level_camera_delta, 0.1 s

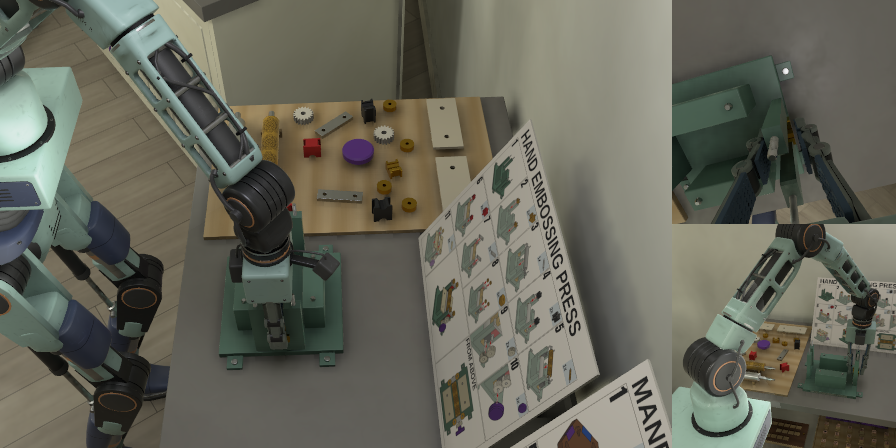R -118 979 649, 0 100 -1, 1 -1 -100, 30. Base. Camera 1046, -3 76 65, 100 3 0

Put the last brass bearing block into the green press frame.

R500469500 B500500500
